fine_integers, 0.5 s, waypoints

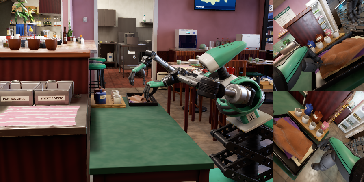R 664 -275 94, -5 7 -100, 97 24 -3, 62, tips 15 8 125, 21 85 125, 4 85 125, -12 86 121, -28 87 109. L 644 -31 49, 39 -15 -91, -91 10 -40, 0, tips 13 -44 124, 22 -53 126, 3 -46 123, -12 -47 121, -28 -49 109. Base. Camera 963 1824 432, -13 -97 -18, -99 13 2
66357,-27536,9440,-18847,-24128,-326,6190,1490,838,12457,2087,8524,12543,405,8532,12496,-1240,8574,12147,-2750,8739,10909,64371,-3136,4863,-19029,21777,-5582,0,1255,-4427,12372,2207,-5293,12646,283,-4554,12327,-1229,-4672,12142,-2768,-4864,10948,0,0,0

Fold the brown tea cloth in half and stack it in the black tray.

66362,-27526,9476,-18848,-24131,-326,6198,1499,795,12436,2085,8458,12543,407,8548,12499,-1237,8593,12148,-2752,8703,10906,64477,-3098,5237,-18155,21186,-6660,0,1983,-7801,10345,1866,-2942,11487,467,-3959,11935,-1225,-4646,12116,-2715,-4943,10938,11,1,-3
